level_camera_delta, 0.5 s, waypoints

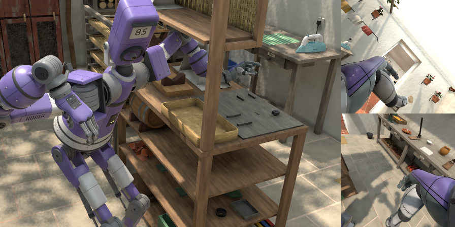R -247 605 1073, -5 97 25, 85 17 -50, 80, tips 15 -1 124, 21 95 125, 4 94 125, -12 95 122. L 462 655 1866, 85 -13 -51, -44 37 -82, 32, tips 15 -14 124, 15 -79 125, 6 -44 74, -10 -40 66. Base. Camera 864, 2 44 90, 100 -5 0

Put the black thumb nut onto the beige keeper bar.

R500500500500500500500t500500500i500500500m500500500r500500500 L551595470516546534501t500500500m500500500r500500500 B500500500
